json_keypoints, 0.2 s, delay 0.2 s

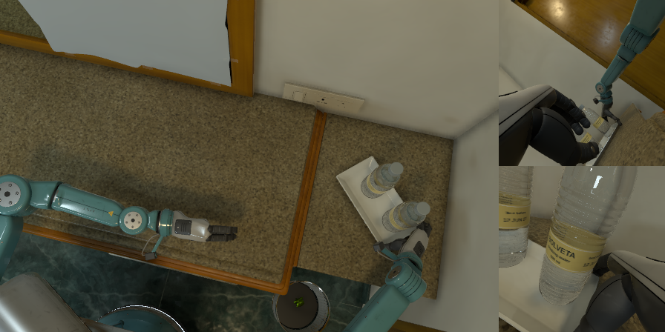R 632 -719 742, 29 22 -93, 69 -72 5, 96, tips 17 -23 117, 21 114 120, 4 111 122. L 513 -268 859, 21 -72 -67, 1 68 -73, 23, tips 15 -28 124, 21 -66 125, 4 -66 125. Camera 412 -348 1900, 26 6 -96, 23 -97 0
{"right": {"points": [596.8, -745.3, 853.4, 591.7, -677.8, 738.6, 672.3, -761.0, 744.7], "thumb": [16.6, -22.9, 117.2], "index": [21.1, 113.9, 119.7], "middle": [4.1, 111.1, 122.3]}, "left": {"points": [488.4, -182.5, 938.6, 513.7, -253.8, 843.0, 513.2, -283.1, 874.3], "thumb": [15.2, -27.9, 124.0], "index": [20.8, -65.8, 125.5], "middle": [4.4, -65.5, 125.4]}}

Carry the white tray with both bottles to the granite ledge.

{"right": {"points": [598.5, -745.3, 851.5, 593.6, -677.8, 736.7, 673.4, -761.8, 742.5], "thumb": [18.1, -13.8, 120.2], "index": [19.2, 93.9, 125.6], "middle": [4.4, 104.9, 123.3]}, "left": {"points": [489.7, -183.3, 936.6, 514.9, -254.6, 841.0, 514.4, -283.8, 872.2], "thumb": [15.2, -27.5, 124.2], "index": [20.4, -65.9, 125.5]}}
